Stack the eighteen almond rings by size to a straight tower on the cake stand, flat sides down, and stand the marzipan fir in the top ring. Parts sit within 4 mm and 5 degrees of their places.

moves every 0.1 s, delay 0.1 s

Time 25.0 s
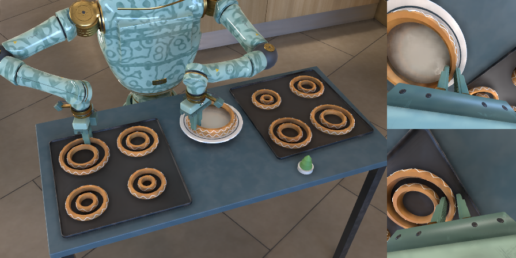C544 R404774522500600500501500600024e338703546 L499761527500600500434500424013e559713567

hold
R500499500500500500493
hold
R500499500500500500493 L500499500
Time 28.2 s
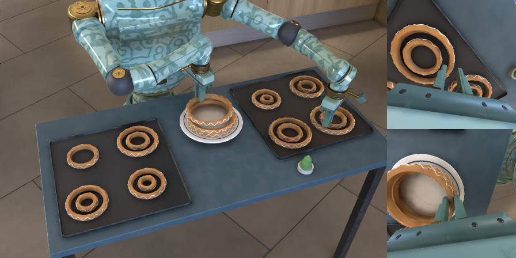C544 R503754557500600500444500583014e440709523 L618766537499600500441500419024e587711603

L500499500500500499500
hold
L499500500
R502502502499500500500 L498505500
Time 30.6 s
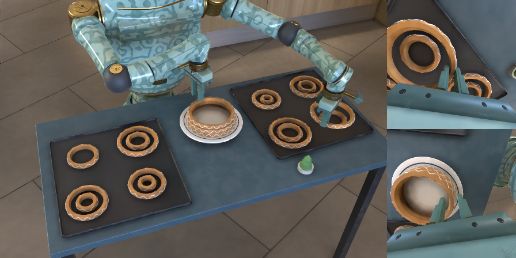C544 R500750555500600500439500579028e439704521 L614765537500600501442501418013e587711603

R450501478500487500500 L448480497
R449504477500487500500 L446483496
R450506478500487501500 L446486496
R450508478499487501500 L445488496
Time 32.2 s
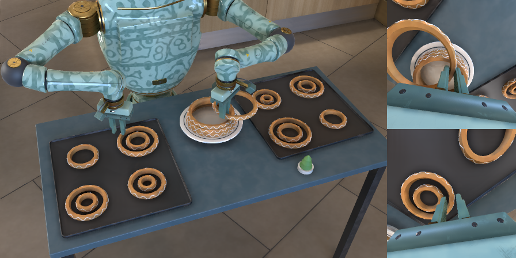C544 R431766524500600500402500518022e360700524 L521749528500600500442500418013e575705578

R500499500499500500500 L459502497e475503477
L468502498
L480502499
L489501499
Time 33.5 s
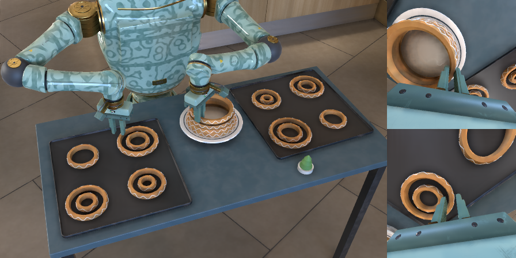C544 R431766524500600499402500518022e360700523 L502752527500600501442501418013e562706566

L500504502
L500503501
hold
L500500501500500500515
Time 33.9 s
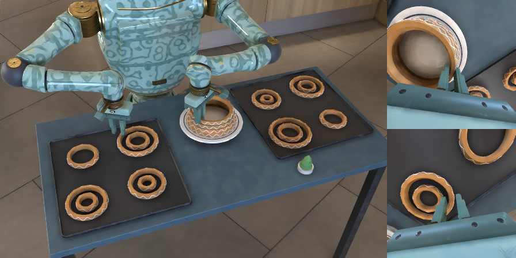C544 R431766524500600499402500518022e360700523 L502754527500600501442501418013e562707567

hold
hold
L500500500
L500499500
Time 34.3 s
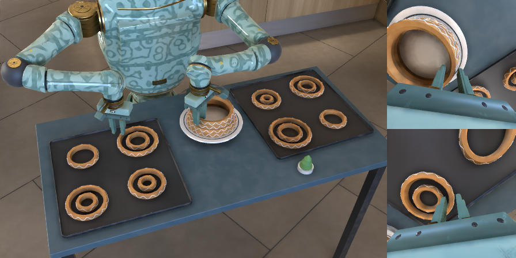C544 R431766524500600499402500518022e360700523 L502754527500600501442501418028e562707567

L500494501
L501487501
L504479501500502500500
L511475502500504500500
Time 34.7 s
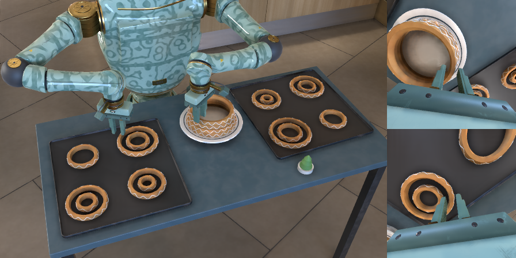C544 R431766524500600499402500518022e360700523 L503750527500600501442501419028e562705567

L528481504500506500500
L545490506501508500494e528501525
L554498507501508501500
L554502507500508500500
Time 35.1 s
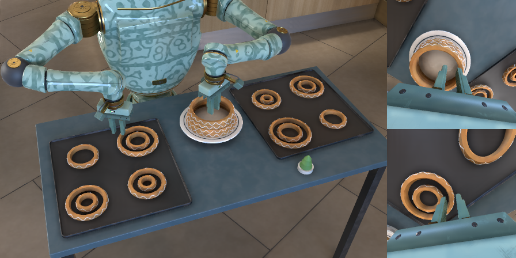C544 R431766524500600499402500518022e360700523 L517744529500600501434501425022e570701572

L553504507500508500500
L553506507500508500500
L553508507500508500500
L553509507500508499500
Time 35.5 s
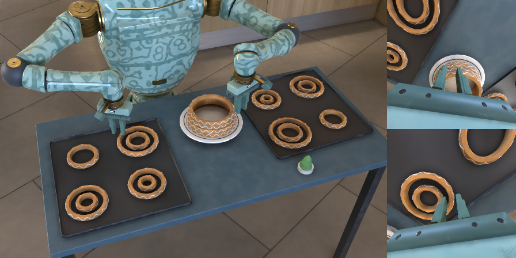C544 R431766524500600499402500518022e360700524 L541746532500600501425500433022e581705587

L552510507500508499500
L552511507500508500500
L552513507500508500500e506512524
L552514506500508499500
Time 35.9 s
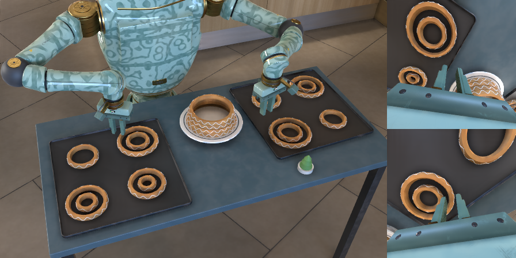C544 R431766524500600499402500518022e360700524 L564751535500600501418500443022e587708600

L551516506499508499500
L551517506499509500500
L549518506499509500500
L545518505499508499500
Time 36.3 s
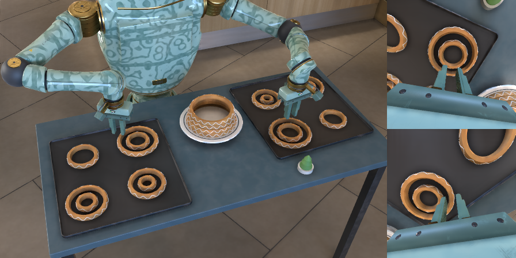C544 R431766524500600499402500518022e360700524 L586758538499600501411500454022e588713608

L536517504500508499500
L526515502500508499500
L516511501499506499500
L508506500499504499500
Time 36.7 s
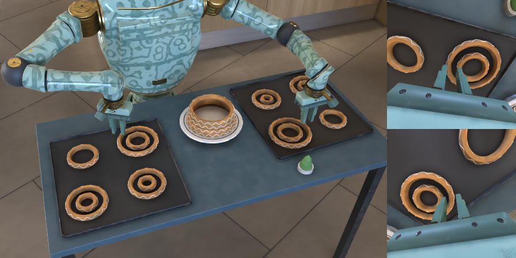C544 R431766524500600499402500518022e360700524 L601766540500600502406500465022e587716610

hold
L500500500
hold
hold
L499505499
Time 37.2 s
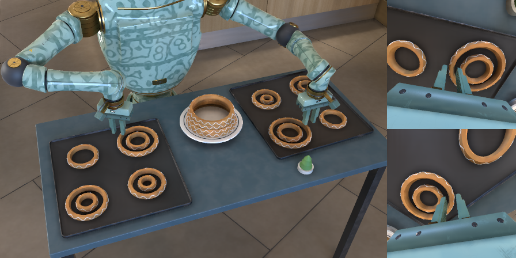C544 R431766524500600499402500518022e360700524 L602767540500600501405501467022e587717610

L499510499
L499513499
L499513500499499500500
L499512500
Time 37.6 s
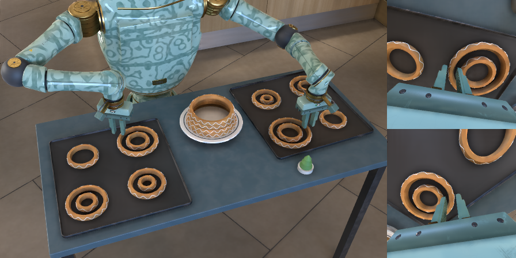C544 R431766524500600499402500518022e360700524 L602771539500600501406501467022e586719609

L500509500
L500505500
L500502501
L500501501
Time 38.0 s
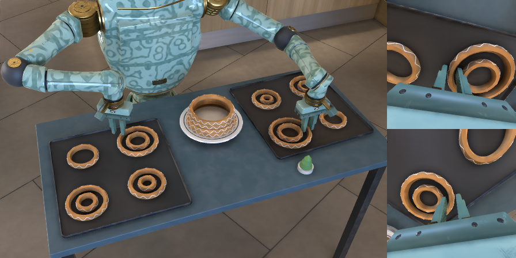C544 R431766524500600499402500518022e360700524 L602775539500600501406500466022e586720609

hold
hold
L500499500500500500492
hold
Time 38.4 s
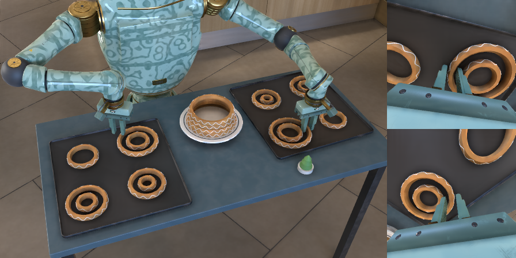C544 R431766524500600499402500518022e360700524 L602775539500600501406500466022e586721610

L500499500500500500493
hold
L499498501500500500494
L499494501
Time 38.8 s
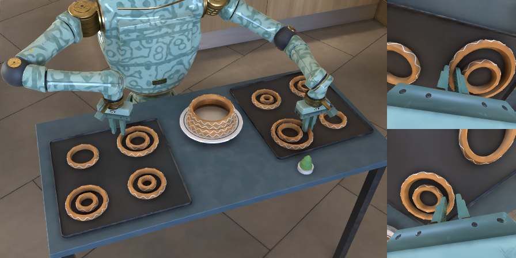C544 R431766524500600499402500518022e360700524 L602775539500600501406500466013e586721609

L500487501
L499477501500499501500
L495469501500497501500
L485463504500494500500
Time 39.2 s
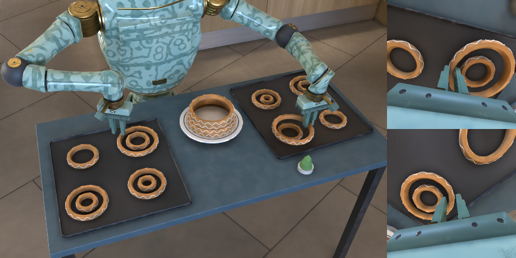C544 R432766524500600499402500518022e360700524 L601768539500600501406500465013e587718610

L474461506500493500500
L464465508501492501500
L458471509501492501500
L454478510501492501500
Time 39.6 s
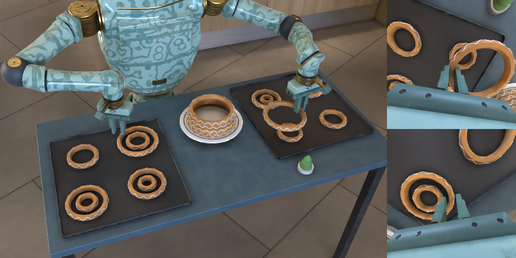C544 R431766524500600499402500518022e360700524 L589753542501600500411501455013e590711613

L452482511501492501500
L450486511501493502500
L450489511500493502500
L449492511500492501500
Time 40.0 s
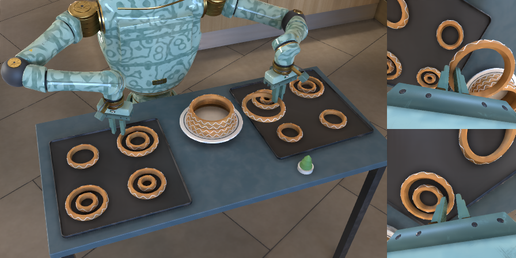C544 R431766524500600499402500518022e360700524 L569746546500600500416500445013e591706613

L448495511501492501500
L448498510501492501500
L448501510500492501500
L450503510500493501500
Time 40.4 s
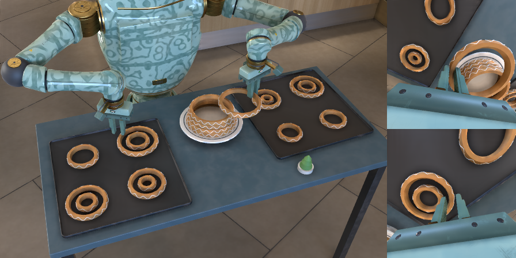C544 R431766524500600499402500518022e360700524 L547744550500600500424500436013e590703607

L453504510500493501500
L461504508500492501500
L470504506500492501500
L481503504500494501500
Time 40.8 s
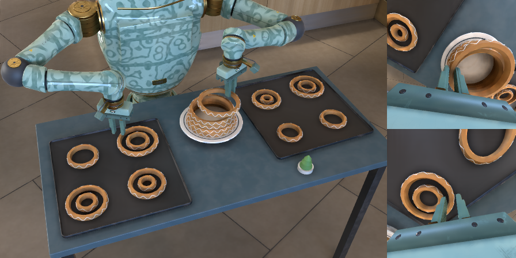C544 R431766524500600499402500518022e360700523 L529746553500600500431500427013e587703597

L489502503500497500500
L495500501500499500500
Le499504499
hold
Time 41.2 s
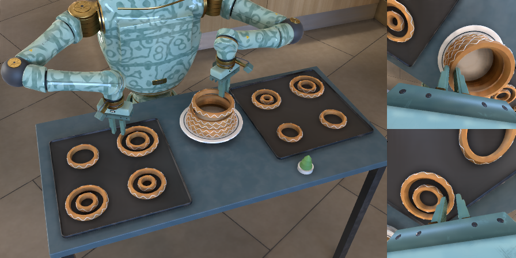C544 R431766524500600499402500518022e360700524 L524746554500600500435500424013e585703593

hold
R500504500 L499502502
R500510500501500500500 L498505503
R501513501 L498506503499500500500
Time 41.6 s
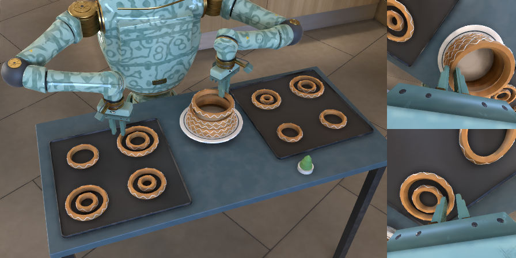C544 R431767524500600499402500518022e360700524 L524747555500600500435500424013e584704593

R501513501 L498506502
R500511501 L499505501
R500508500 L500503500
R500505500 L500501500
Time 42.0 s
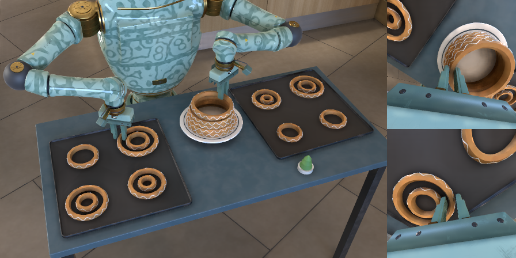C544 R432773524500600500402500518022e361703524 L524750555500600499435499424013e584707594

hold
R499501501 L500500501
R500500500500500499492 L500500501500500500515
hold
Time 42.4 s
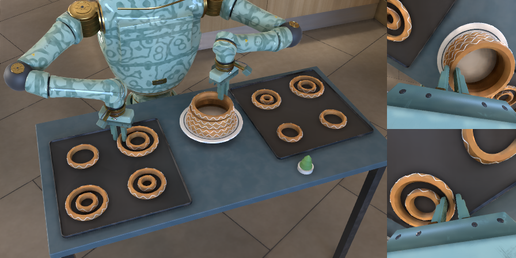C544 R432774524500600500402500518022e361704524 L524750555500600499435499424014e584707594

R500499500
R499499501500500500493
hold
R500500500500500500493
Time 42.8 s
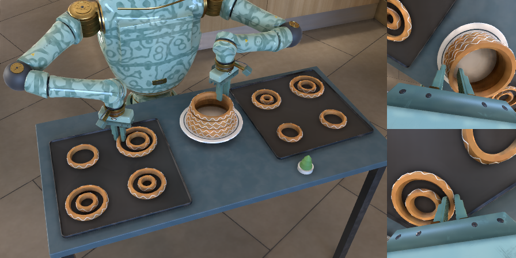C544 R432774524500600500402500518016e361704524 L524750555500600499435499424028e584707594

R501499500 L500499500
R500493501 L500494500
R500486501 L501487501
R501477501 L506483504500499500500
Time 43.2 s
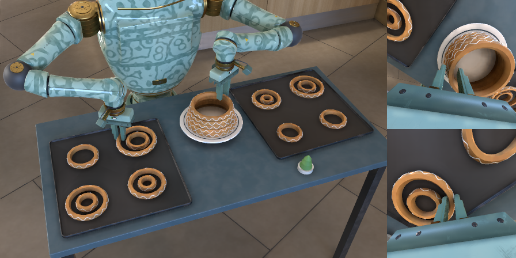C544 R432772524500600500402500518015e361704524 L524749555499600499435499424028e584706594

R504468501 L515482508500498500500
R513460504 L530488515500498500500
R523457508 L542496522500497500496
R533461511500500501500 L547502526500497500500
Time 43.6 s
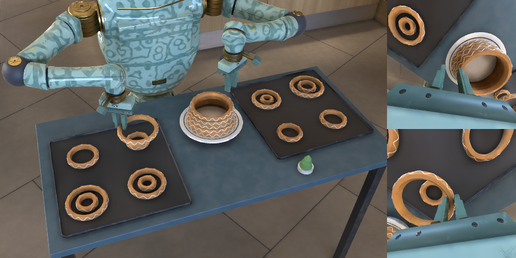C544 R436758525501600500402501519015e362698522 L533743560500600499437499422028e589701601

R539467512 L548504527501497500500
R544474513e550486481 L547505528501497500500
R547479514 L546506528500496500500
R549484515 L545507529500496499500
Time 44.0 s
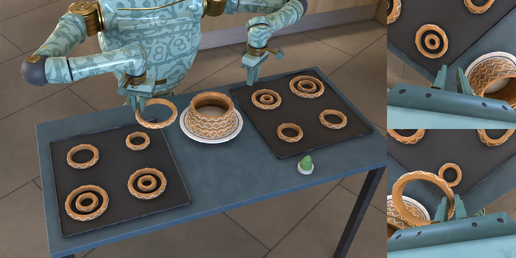C544 R453744531499600500402499519015e381691514 L554745571499600500441499419024e594697629

R549488515 L545508529500497499500
R550493515 L545509528500497500500
R551496515 L545509528500497500500
R550500515 L545510529500497500500
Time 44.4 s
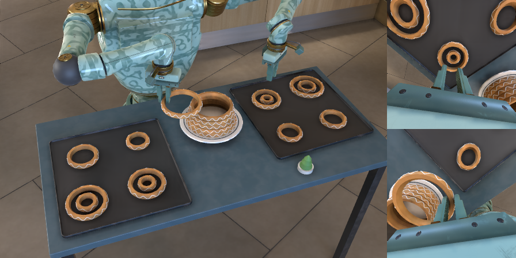C544 R475740537499600500402499519015e406689511 L574749584500600500445500417024e591687652

R547503514 L544511530500497500500
R538505511 L544512530500497499500
R529506508 L543513530500497499500
R519504505 L543514530500497500500e491497516
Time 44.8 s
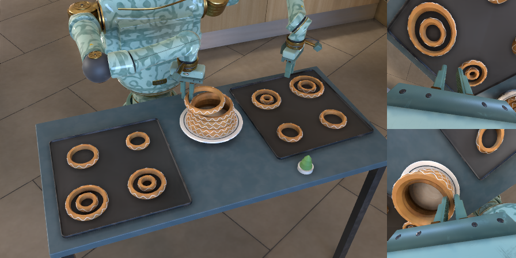C544 R494741543499600500402499519015e426689514 L594754597500600501449500414024e585679665

R510502502 L542516530499496500500
R504501501 L540517529499496499500
L536518527500497499500
L529517523501497499500
